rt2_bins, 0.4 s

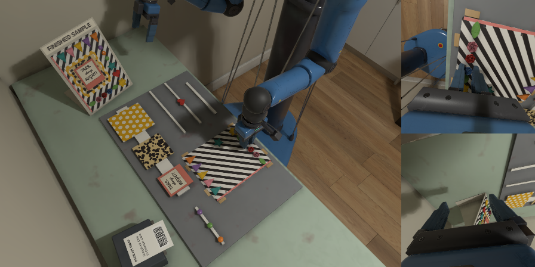R 397 -326 953, 37 0 -93, 0 100 0, 94. L 341 238 834, 0 0 -100, 100 1 0, 20. Base. Camera 768 560 1692, -32 -43 -84, -81 59 0

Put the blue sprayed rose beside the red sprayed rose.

0 128 128 128 128 128 128 0 128 128 124 128 128 128 160 128 128 128
